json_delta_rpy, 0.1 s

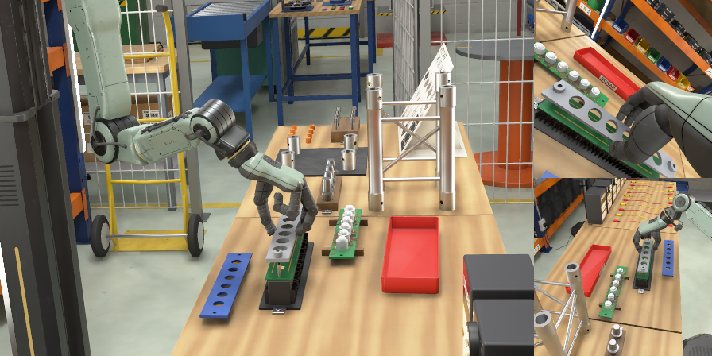R 490 -230 106, 4 -2 -100, 100 -5 4, 39, tips 20 26 149, 31 84 150, 9 84 150, -13 51 68. Camera 617 -1909 736, -9 95 -30, 100 8 -6

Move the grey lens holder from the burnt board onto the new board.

{"arm": {"position": {"x": 0.7, "y": -0.1, "z": -2.8}, "rotation": {"roll": 0.0, "pitch": 0.6, "yaw": 0.0}, "grip": 0.21}}
